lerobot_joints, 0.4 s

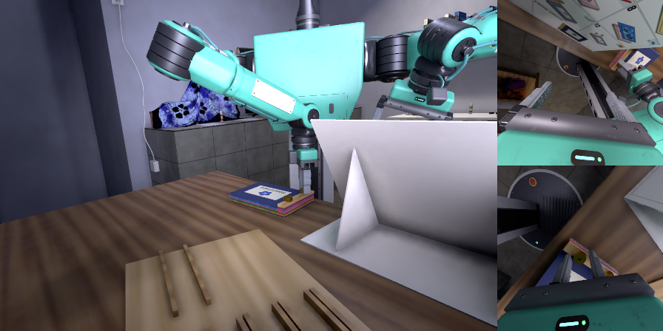R joints 94 2 -122 135 -111 65 28, 248 -3 52, 1 0 -100, 95 32 1, 34. L joints 100 63 -104 132 118 -81 49, 343 218 206, -40 -23 -89, -20 -92 33, 110. Torso joints 595. Base. Camera 1034 52 312, -94 -27 -23, -26 96 -7
{"right_j1.pos": 94.1, "right_j2.pos": 2.3, "right_j3.pos": -121.9, "right_j4.pos": 135.0, "right_j5.pos": -111.4, "right_j6.pos": 65.4, "right_j7.pos": 28.1, "right_grip.pos": 31, "left_j1.pos": 99.9, "left_j2.pos": 62.9, "left_j3.pos": -103.7, "left_j4.pos": 131.5, "left_j5.pos": 117.7, "left_j6.pos": -80.6, "left_j7.pos": 48.8, "left_grip.pos": 100, "t1.pos": 595.3, "forward.pos": 0.0, "left.pos": 0.0, "turn_left.pos": 0.0}

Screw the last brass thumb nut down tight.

{"right_j1.pos": 93.9, "right_j2.pos": 2.4, "right_j3.pos": -122.0, "right_j4.pos": 135.1, "right_j5.pos": -111.9, "right_j6.pos": 65.1, "right_j7.pos": 28.2, "right_grip.pos": 3, "left_j1.pos": 99.9, "left_j2.pos": 62.9, "left_j3.pos": -103.7, "left_j4.pos": 131.5, "left_j5.pos": 117.6, "left_j6.pos": -80.6, "left_j7.pos": 48.8, "left_grip.pos": 100, "t1.pos": 595.5, "forward.pos": 0.0, "left.pos": 0.0, "turn_left.pos": 0.0}
